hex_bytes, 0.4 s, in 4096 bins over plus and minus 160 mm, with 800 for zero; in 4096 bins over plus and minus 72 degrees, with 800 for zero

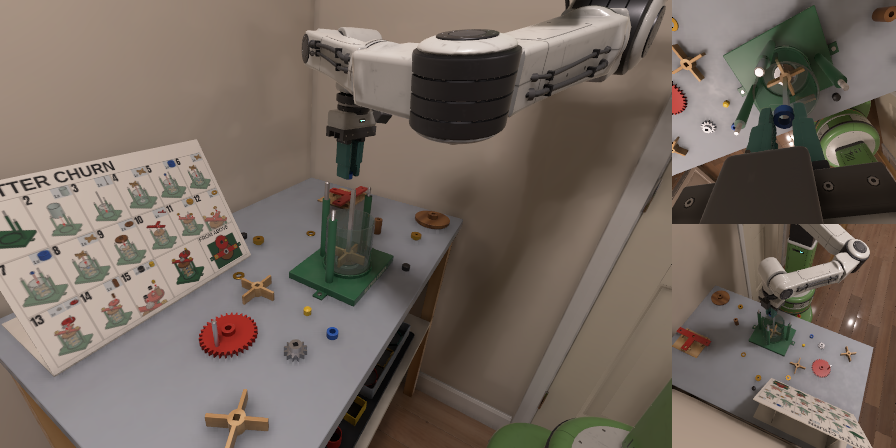R 40 228 685, 0 100 0, 72 0 69, 21. Base. Camera 472, 3 46 89, 100 -6 0

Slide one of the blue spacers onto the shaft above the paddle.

78B7FB7FF800800800FFF800800800
